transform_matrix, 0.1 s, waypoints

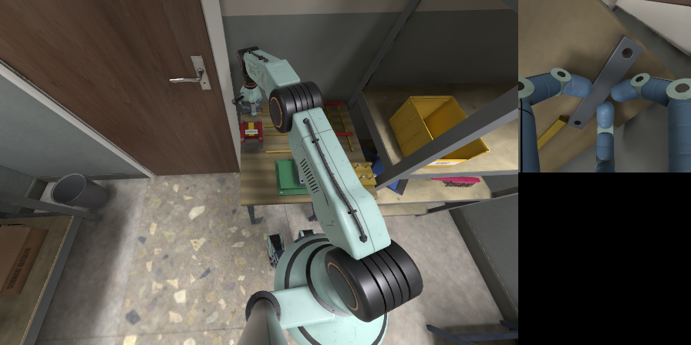R 668 154 849, 3 0 -100, 99 10 3, 19, tips 0 -22 132, 12 9 132, -13 9 132. Base. Camera 33 202 1492, 42 -6 -91, -13 -99 0
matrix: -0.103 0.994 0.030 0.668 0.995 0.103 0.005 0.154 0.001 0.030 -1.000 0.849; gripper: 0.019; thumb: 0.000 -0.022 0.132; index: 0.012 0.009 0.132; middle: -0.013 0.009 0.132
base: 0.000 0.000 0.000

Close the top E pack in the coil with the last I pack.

matrix: -0.089 0.996 0.032 0.669 0.996 0.089 0.004 0.155 0.001 0.032 -0.999 0.849; gripper: 0.004; thumb: 0.000 -0.018 0.130; index: 0.010 0.005 0.131; middle: -0.011 0.007 0.130
base: -0.001 0.000 0.000
